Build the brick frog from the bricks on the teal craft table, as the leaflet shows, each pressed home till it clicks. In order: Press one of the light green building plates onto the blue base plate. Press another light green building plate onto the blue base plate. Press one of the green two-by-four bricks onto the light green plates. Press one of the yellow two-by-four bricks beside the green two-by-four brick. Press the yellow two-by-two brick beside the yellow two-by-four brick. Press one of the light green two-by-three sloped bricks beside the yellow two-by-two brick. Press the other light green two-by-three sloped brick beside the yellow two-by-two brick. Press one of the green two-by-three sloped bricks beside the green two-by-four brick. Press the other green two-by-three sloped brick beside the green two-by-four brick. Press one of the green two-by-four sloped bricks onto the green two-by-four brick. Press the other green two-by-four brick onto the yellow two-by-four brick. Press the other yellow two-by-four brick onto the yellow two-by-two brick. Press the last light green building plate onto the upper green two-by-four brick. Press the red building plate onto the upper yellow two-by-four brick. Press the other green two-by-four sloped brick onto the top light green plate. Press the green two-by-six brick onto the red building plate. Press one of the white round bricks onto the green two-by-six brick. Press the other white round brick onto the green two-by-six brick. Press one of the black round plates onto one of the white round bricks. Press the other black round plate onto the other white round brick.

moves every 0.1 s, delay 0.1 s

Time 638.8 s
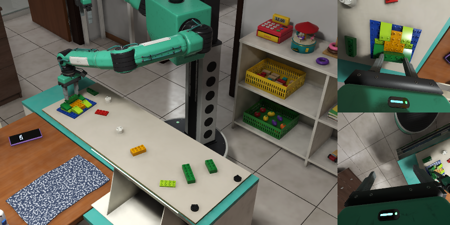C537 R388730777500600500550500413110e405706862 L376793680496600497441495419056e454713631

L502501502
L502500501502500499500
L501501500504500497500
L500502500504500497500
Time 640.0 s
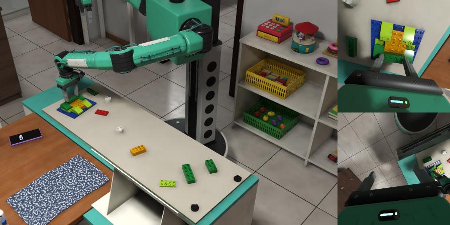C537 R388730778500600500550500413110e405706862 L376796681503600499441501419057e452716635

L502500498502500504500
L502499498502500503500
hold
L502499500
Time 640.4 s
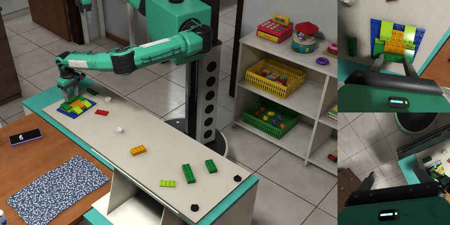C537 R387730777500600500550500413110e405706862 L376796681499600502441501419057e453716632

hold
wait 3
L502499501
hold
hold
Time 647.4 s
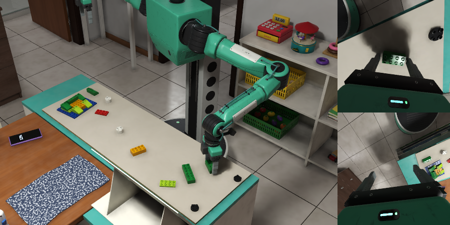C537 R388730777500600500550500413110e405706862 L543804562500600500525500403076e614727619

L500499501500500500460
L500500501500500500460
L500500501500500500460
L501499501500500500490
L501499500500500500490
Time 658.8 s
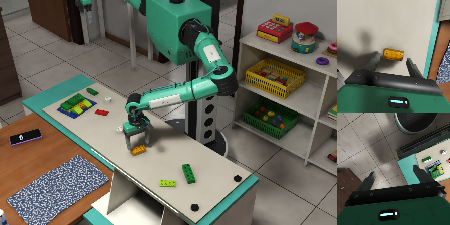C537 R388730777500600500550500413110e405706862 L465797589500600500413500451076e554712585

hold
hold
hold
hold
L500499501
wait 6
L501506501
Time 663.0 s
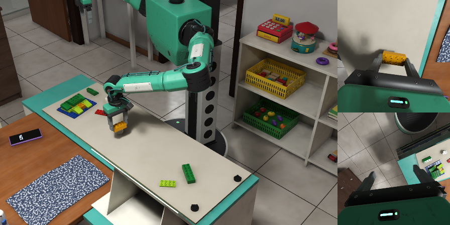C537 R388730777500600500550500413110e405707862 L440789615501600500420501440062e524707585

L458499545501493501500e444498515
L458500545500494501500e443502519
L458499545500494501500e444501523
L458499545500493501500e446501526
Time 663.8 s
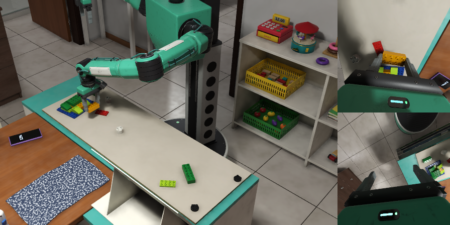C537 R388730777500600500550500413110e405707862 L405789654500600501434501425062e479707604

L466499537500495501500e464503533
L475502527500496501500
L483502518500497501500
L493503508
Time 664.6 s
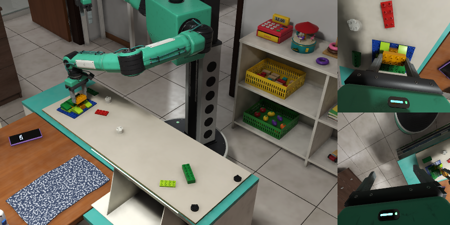C537 R388730777500600500550500413110e405706862 L388791672500600501441501419062e462710619

hold
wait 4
L502499499
hold
L502499499
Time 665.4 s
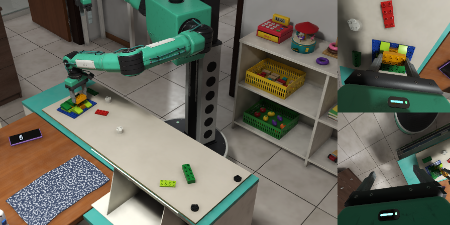C537 R388730777500600500550500413110e405706862 L388790672500600501441501419062e462710619

hold
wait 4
L501503500
L501506500500500499500
L501510500
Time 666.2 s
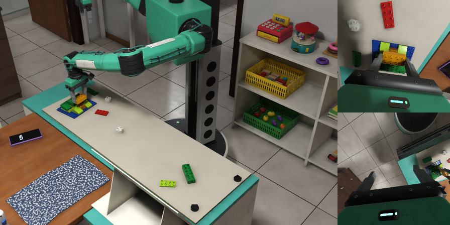C537 R388730777500600500550500413110e405706862 L388791672500600501441501419062e463710619

L501511501
L501511502
L500508502
L500505502
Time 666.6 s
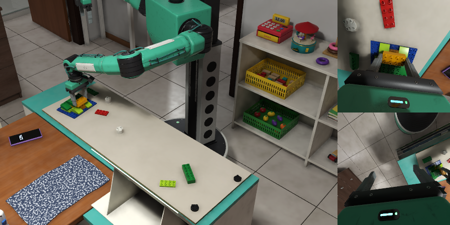C537 R388730777500600500550500413110e405706862 L388796672501600501441501419062e462713620

L501504502
L502509501
L502514500
L502515500500500500500
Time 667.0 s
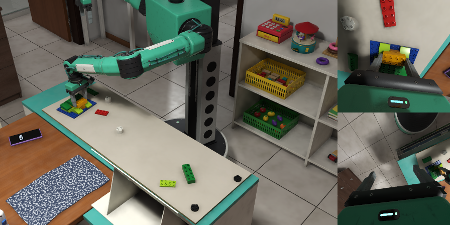C537 R388730777500600500550500413110e405706862 L388797673501600501441501419062e461714621

L502511500e498504502
L502506500e498501502
L502501500e498499502
L502500500e499502501
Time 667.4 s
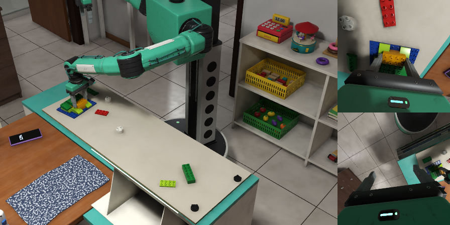C537 R388730778500600500550500413110e405706862 L388798673500600501441501419063e461714621

Le498502502
hold
hold
L502500500500500500514
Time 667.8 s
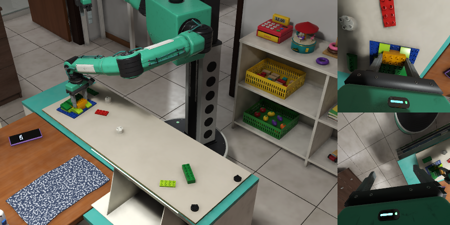C537 R388730777500600500550500413110e405706862 L388798673500600501441501419062e461714621

hold
hold
hold
L501497500
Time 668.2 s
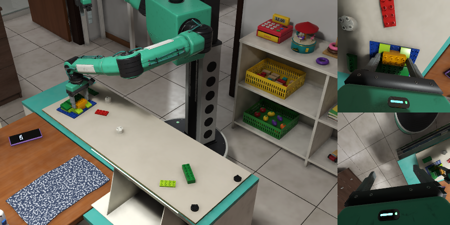C537 R388730777500600500550500413110e405706862 L388798673500600501441501419076e461714621

L502489499
L504481497
L512481487500503500500
L522485475500506500500
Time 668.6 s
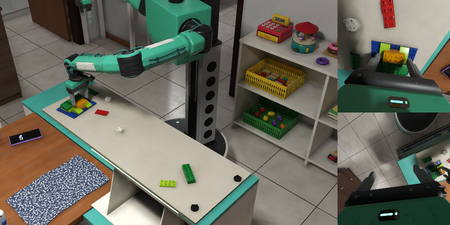C537 R388730778500600500550500413110e405706862 L389794672500600501441500419076e462712620

L532492463501508500500e533493468
L539497455501510499500e538494466
L543499451500511499500e544496465
L544499450500511500500e547498467
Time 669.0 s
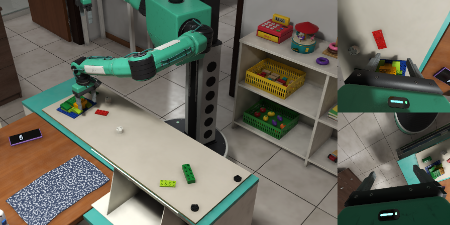C537 R388730777500600500550500413110e405707862 L402791656500600501431501428076e474708608

L544500450500511500500e551498469
L543500450500511499500
L543499451500511499500
L543499450500511500500e553501480
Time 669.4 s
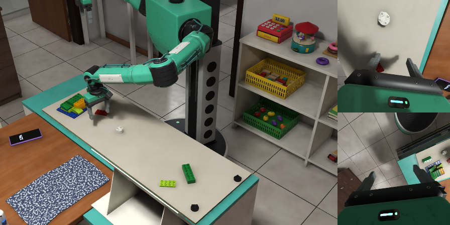C537 R388730777500600500550500413110e405707863 L419791635500600501420501440076e496707594

L544500450500511500500e555500483
L544500451500511499500e553502487
L543499451500511499500e551502491
L542499451500511500500e550504494
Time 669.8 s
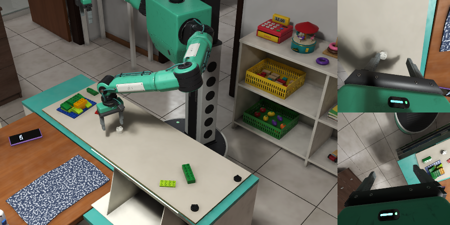C537 R388730777500600500550500413110e405706863 L435791616500600501412501452076e519708586

L542500451500511500500e549503497
L543499450499511500500
L543499450499511500500
L543499451500511500500
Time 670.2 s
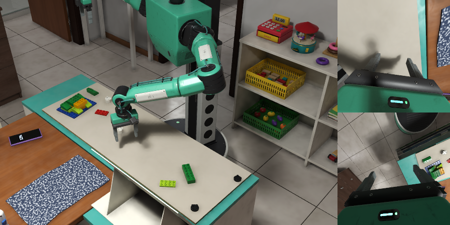C537 R388730777500600500550500413110e405707862 L454791592500600500405500468076e541709584

L543500451500511500500e539504505
L542500451500511500500
L542499451500511500500
L543500451500511499500
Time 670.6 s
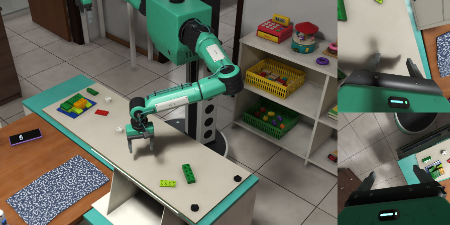C537 R388730777500600500550500413110e405706862 L469791573500600501402500482076e559712586

L543499451499511500500
L541500452499511500500
L539503455499510500500
L535506460500509500500
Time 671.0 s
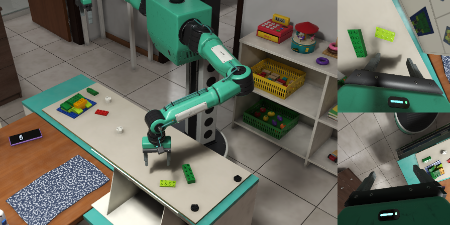C537 R388730777500600500550500413110e405707862 L489791550500600500400500500076e570715589

L524512473500507500500
L514515485e497500500
L506510494e496499499
L502502499499500500500e497499500
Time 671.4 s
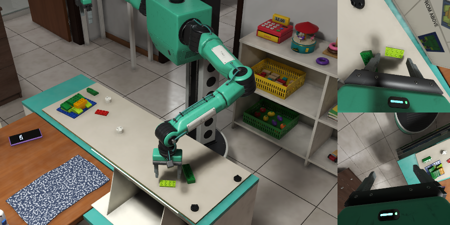C537 R388730777500600500550500413110e405706862 L498797539500600501400500508076e572716590

Le498500500
hold
L500499501
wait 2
L499499501
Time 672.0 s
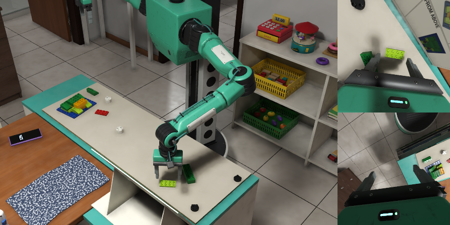C537 R388730777500600500550500413110e405706862 L498797539500600500400500508076e572715590

L499499502
hold
hold
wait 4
Re498505498 L499510501500501500500e496507499
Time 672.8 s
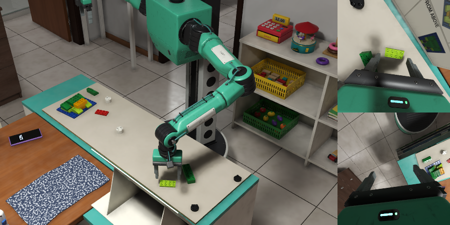C537 R388730777500600500550500413110e405706862 L497797539500600500400500508076e572715590

L499520501
L499521501500501500500
L499512500
L501507501
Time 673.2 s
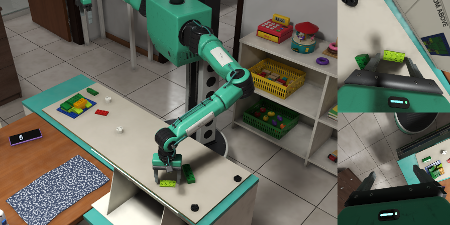C537 R388730777500600500550500413110e405707862 L497803539500600500400500509076e570718589

L501503501
hold
hold
L500499501500500500460
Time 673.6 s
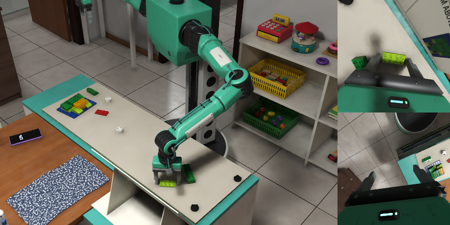C537 R388730777500600500550500413110e405707862 L497806539500600500400500509076e569718589

L501499501500500500460
L501499501500500500460
hold
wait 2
L500499500500500500460
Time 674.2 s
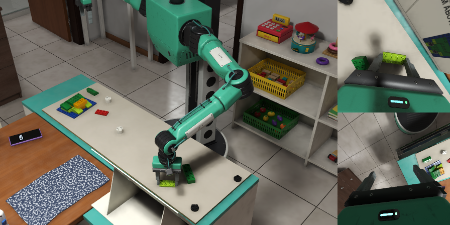C537 R388730777500600500550500413110e405707862 L497806539500600500400500509063e569718589

L500499500500500500490
L500499501500500500490
L501499501500500500490
L501499501
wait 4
L500488501
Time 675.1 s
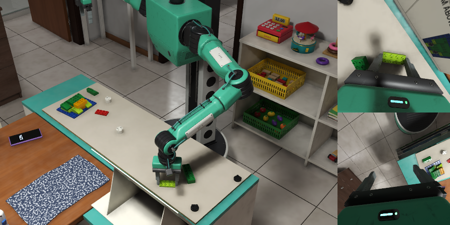C537 R388730777500600500550500413110e405707862 L497806539500600500400500509063e569718589

L498477504499499500500
L490468513499497500500
L480466525500495500500
L469472537500493500500
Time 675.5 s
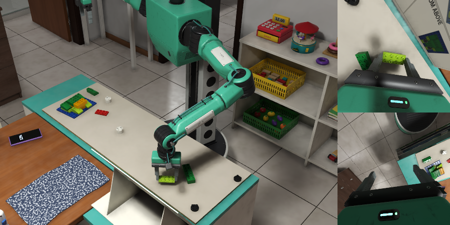C537 R388730777500600500550500413110e405707862 L495798541500600500400500507063e571717590

L462482546500490500500
Re499501499 L458491551500489500500e478493493
L457495552501489500500
L457497551501489500500
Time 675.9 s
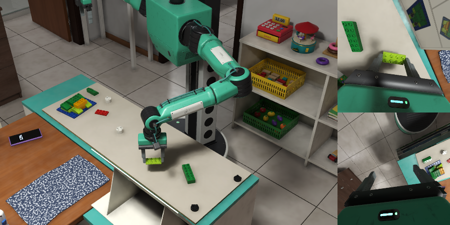C537 R388730777500600500550500413110e405708862 L481790559500600499400500494063e567715588

L457499552500489500500
L457499551500489500500e461493493
Re500498500 L457499552500489500500
L457498551500489500500e454495495
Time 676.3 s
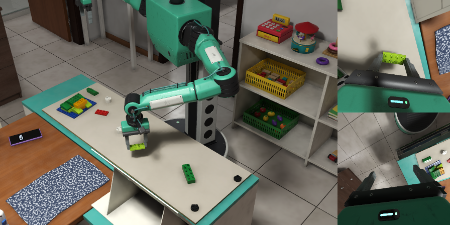C537 R388730777500600500550500413110e404708862 L462790581500600500402500478063e553713585

Re500498500 L457499552500489500500e451498497
L458501551501489501500e447498501
L457499551500489501500
L457498551500489501500
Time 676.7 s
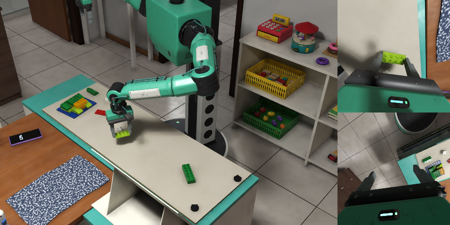C537 R388730777500600500550500413110e405708862 L445790603501600500407501463063e533711584

L458499551500489500500
L457499551500489500500e442497514
L457499551500489501500e442497518
L457498551500489501500e443499522
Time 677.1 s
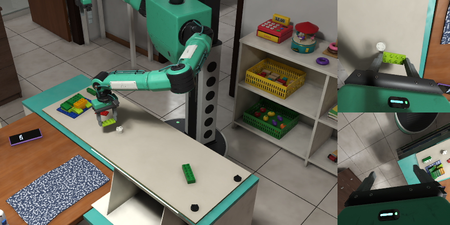C537 R388730777500600500550500413110e405707862 L427790624501600500414501448063e509710589

L458499551500489501500e443503526
L457499550500489501500e444504530
L457499550500489501500e448504532
L458499551501489501500e448505537
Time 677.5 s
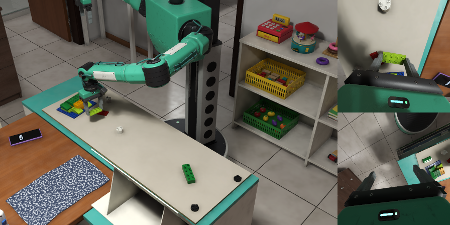C537 R388730777500600500550500413110e405708862 L411790643501600500423501437063e486710599

L459499551501489501500e451504540
L461499547500490501500
L464499543500491501500
L473502532500493501500
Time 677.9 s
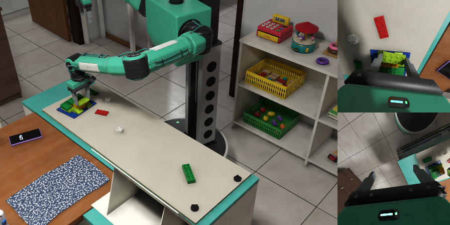C537 R388730778500600500550500413110e405707862 L391790667501600501435501424063e466712616

L482503521500495501500
L492502510
hold
hold
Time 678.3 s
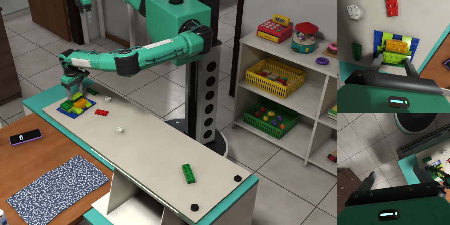C537 R388730777500600500550500413110e405707862 L382791678500600501441501419063e457714626

hold
hold
hold
L502499499
L502499498
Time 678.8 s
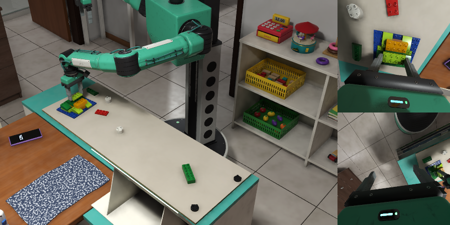C537 R388730777500600500550500413110e405707862 L382791678500600501441501419063e457714626

hold
hold
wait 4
L501501500
L500503500
